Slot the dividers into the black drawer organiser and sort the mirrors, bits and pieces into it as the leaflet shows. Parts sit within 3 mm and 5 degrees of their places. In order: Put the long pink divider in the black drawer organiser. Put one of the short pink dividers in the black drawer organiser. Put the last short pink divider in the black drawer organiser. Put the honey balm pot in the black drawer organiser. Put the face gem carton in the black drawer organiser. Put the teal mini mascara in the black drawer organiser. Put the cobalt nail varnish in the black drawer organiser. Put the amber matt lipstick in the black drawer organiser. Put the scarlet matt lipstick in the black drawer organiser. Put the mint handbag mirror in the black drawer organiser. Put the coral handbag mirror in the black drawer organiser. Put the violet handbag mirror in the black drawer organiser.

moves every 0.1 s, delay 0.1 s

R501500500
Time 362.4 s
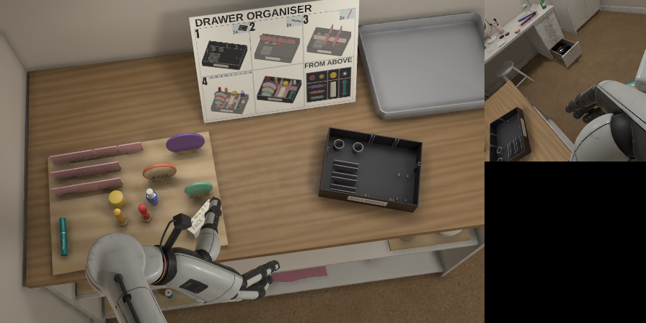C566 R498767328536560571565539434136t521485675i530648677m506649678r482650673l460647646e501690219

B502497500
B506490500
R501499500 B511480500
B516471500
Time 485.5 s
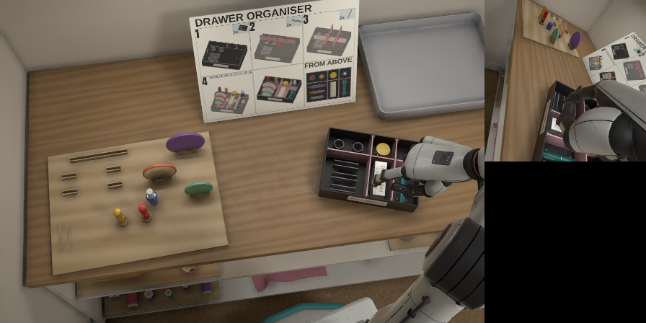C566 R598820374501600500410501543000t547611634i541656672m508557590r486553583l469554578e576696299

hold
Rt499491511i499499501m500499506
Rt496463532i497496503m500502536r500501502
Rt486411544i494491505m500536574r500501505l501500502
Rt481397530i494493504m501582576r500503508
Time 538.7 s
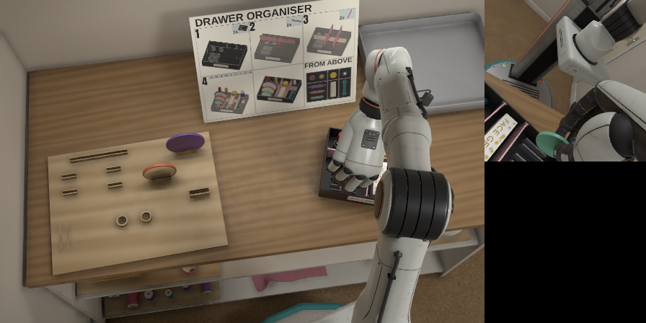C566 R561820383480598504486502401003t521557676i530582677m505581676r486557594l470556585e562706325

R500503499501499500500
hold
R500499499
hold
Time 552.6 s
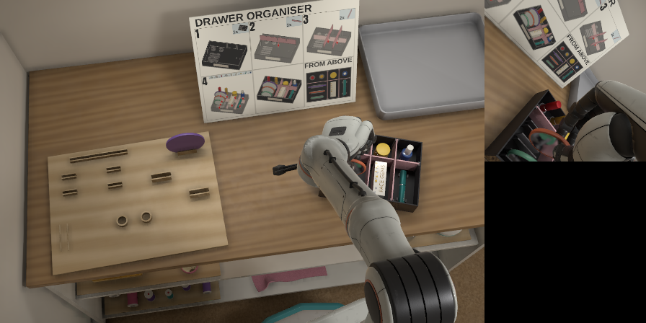C566 R561819392540591491514504599003t521555676i530579677m506579675r486557594l470556585e553691287

R500501500
R500502499501501500500
R500504499
R500505499500501501500
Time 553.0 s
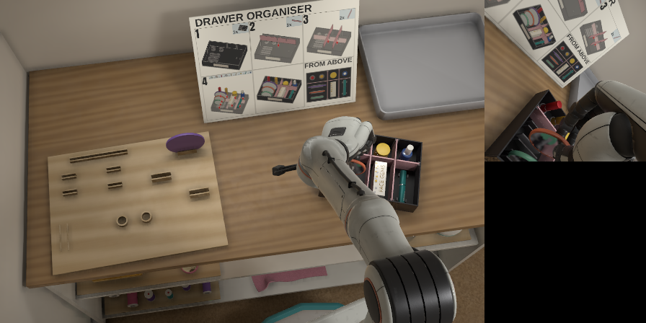C566 R561820392540591491515503599003t521555676i530579677m506579675r486557594l470556585e553691287

R501506499500501501500
R501505499
R500505499
R500505499
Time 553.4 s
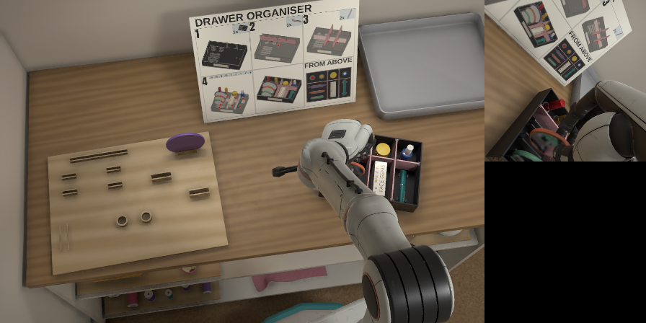C566 R561823392539592491516503599003t521555676i530579677m506579675r486557594l470556585e552691289

R500505499
R500505500
R500505500
R500505500
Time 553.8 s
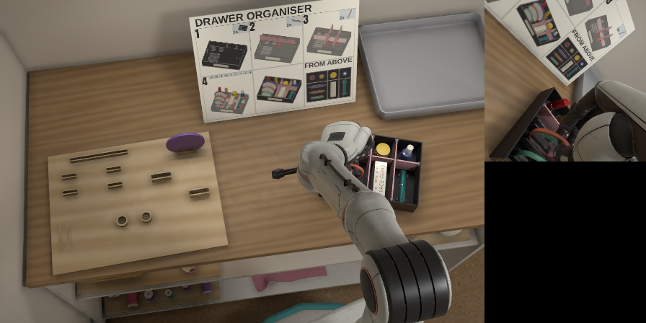C566 R561825391539592491516503599003t521555676i530579677m506579675r486557594l470556585e552691291

R501505500
R501504499
R500505499
R500504500
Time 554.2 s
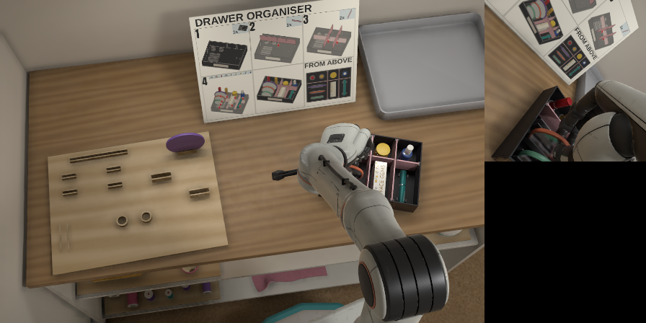C566 R561828391539592491516503599003t521555676i530579677m506579675r486557594l470556585e551692293

R500502500
R500499499
hold
hold
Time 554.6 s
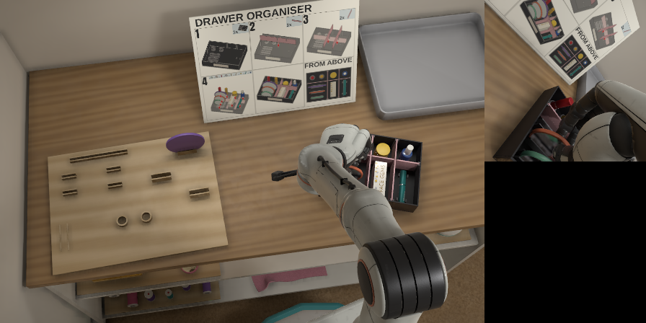C566 R561828391539592491516503599003t521555676i530579677m506579675r486557594l470556585e551692294

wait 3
Rt500498500i499502500m500502500
Rt500499499
Rt500499499i499502500m501502500
Rt500498500i500502500m500502500
Rt500497500m500502500
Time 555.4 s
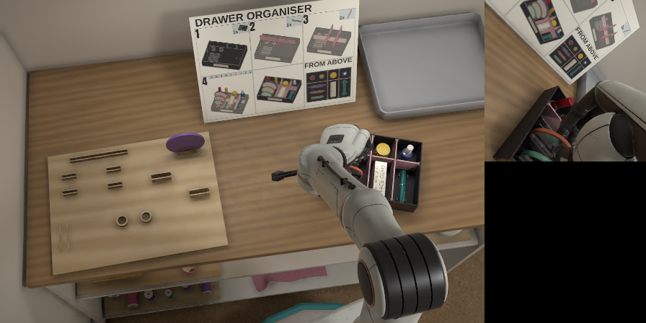C566 R561828392539592491516503599007t521553675i529582677m506581675r486557594l470556585e551692294

Rt499498501i501502500m500502500
Ri501503501m500503502
Ri500501500m500501501
Ri500499500
Rm500500501
Ri500498500
hold
R501498500t501497500i504503501m503501500
R500489500i504503501
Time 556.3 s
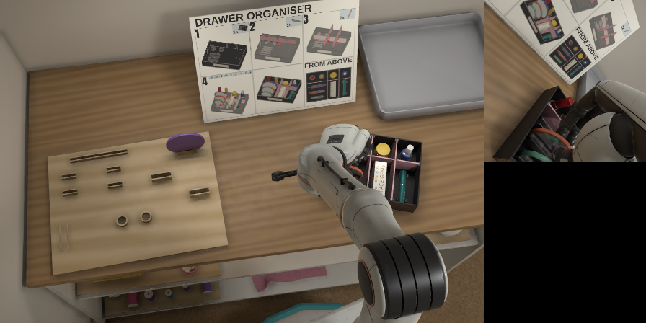C566 R561828392539592491516503599011t520551677i530582677m506584678r486557594l470556585e551692294

R497479500
R482475503501499501500
R465477506501497502500
R452481509500495503500
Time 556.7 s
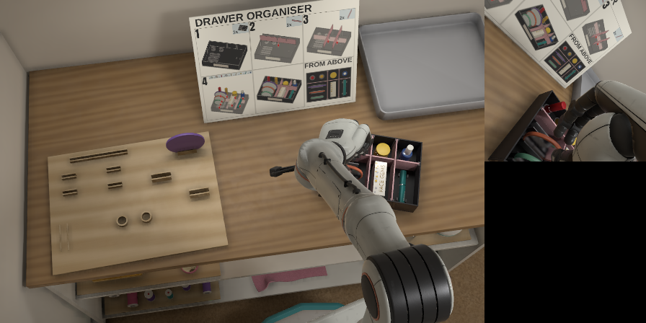C566 R558821392538592492515502599016t521548677i534585678m509585678r486557594l470556585e552691288

R445487510500495503500
R442491511500495503500
R441492511500494504500
R442493511500494505500
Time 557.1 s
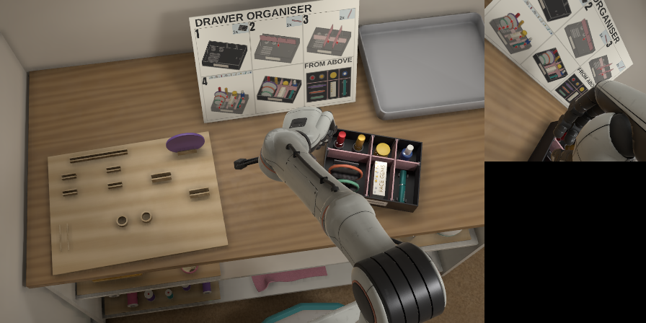C566 R535815397536593496507502600016t521548677i534585678m509585678r486557594l470556585e549691290

R442494511500494505500
R442496511500494505500
R442497512501494505500
R442497511501494505500
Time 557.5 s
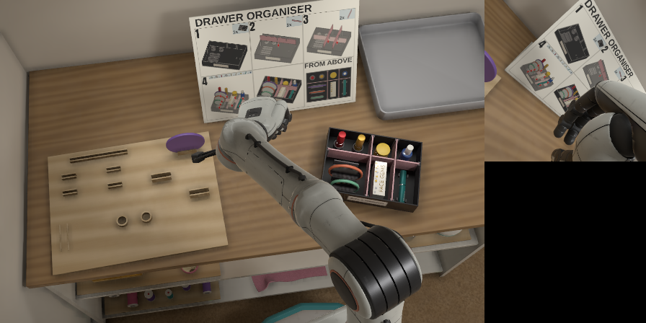C566 R509812402531595499498502600016t521548677i534585678m509585678r486557594l470556585e542694296

R442498511500494505500
R443499511500494504500
R443500512501495505500
R448501510501495505500
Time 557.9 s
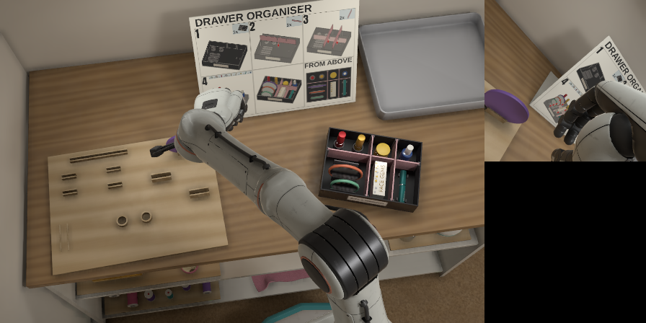C566 R483812407526596501490502599016t521548677i534585678m509585678r486557594l470556585e532698303

R457502508501495504500
R470504506501497503500
R481505504500498503500
R491503502
